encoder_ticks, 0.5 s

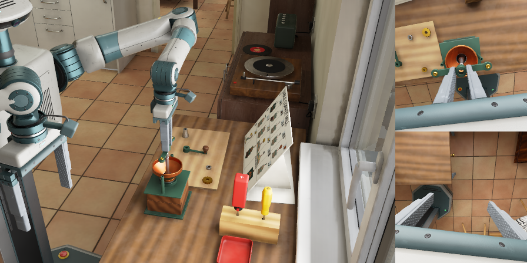R joints -16 129 35 116 -51 85 -139, 448 -358 460, 0 0 -100, 0 -100 0, 128. L joints 107 46 -102 130 -81 83 92, 460 199 255, 0 0 -100, 17 -99 0, 25. Torso joints 710. Base. Camera 987 -892 1080, -30 79 -54, 93 36 1
1865,3514,2441,3366,1468,3015,472,128,3267,2574,885,3528,1127,2988,3089,25,710,0,0,2048

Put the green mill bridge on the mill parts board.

1864,3513,2440,3367,1467,3013,472,128,3290,2731,867,3509,1129,3032,2920,14,711,0,0,2048
